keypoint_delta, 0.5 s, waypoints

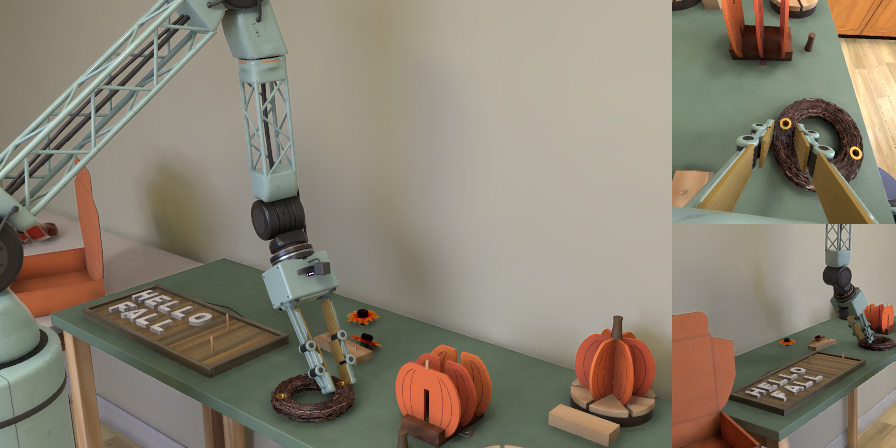R -21 725 1416, 32 85 -43, -80 0 -60, 37. Camera 760, -1 28 96, 100 3 0

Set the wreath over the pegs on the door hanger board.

R495483505496499496503500502
